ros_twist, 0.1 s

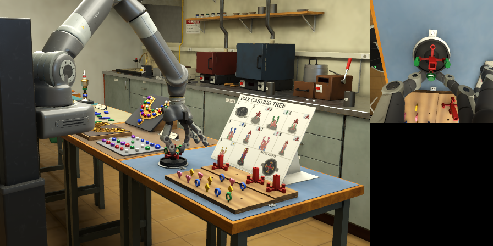R 561 -44 63, 2 -1 -100, 98 -21 2, 20, tips 0 -23 176, 30 116 164, 0 20 178, -30 116 164. Base. Camera -616 -1223 480, 71 68 -19, 70 -72 1

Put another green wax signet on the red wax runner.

twist: {linear: {x: 0.001, y: 0.000, z: -0.018}, angular: {x: 0.00, y: 0.00, z: 0.00}}
gripper: {position: 0.005}
thumb: {thumb_x: 0.000, thumb_y: 0.000, thumb_z: 0.000}
index: {index_x: 0.000, index_y: 0.000, index_z: 0.000}
middle: {middle_x: 0.000, middle_y: 0.000, middle_z: 0.000}
ring: {ring_x: 0.000, ring_y: 0.000, ring_z: 0.000}
cmd_vel: {linear: {x: 0.000, y: 0.000}, angular: {z: 0.00}}
